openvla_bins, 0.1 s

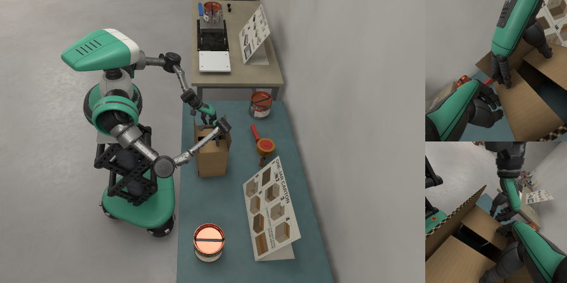R 21 -30 1598, -2 63 77, -11 -77 63, 96, tips 16 -12 123, 21 105 125, 4 107 125, -13 107 122, -28 104 103. L -24 -102 1676, -3 65 76, -99 6 -9, 6, tips 15 -36 124, 21 -57 125, 4 -57 125, -13 -58 122, -27 -60 109. Base. Camera 2209, 4 -64 -77

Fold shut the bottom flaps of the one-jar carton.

128 128 128 128 128 128 255 128 128 128 128 128 128 128 128 128 128 128 128 128 128 128 128 128 128 128 128 128 14 128 128 128 128 128 128 128 128 128 128 128 128 128 128 128 128 128 128
